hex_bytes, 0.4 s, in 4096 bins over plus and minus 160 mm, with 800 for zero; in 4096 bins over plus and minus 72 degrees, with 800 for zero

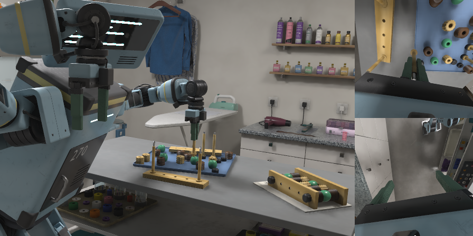R -181 145 851, 0 100 0, 24 0 97, 110. L 87 336 1651, 1 100 0, 43 -1 90, 11. Base. Camera 1338, 1 15 99, 100 -4 0

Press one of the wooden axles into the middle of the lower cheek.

8008008008008008000008CE37578F8018077FFFFF800800800
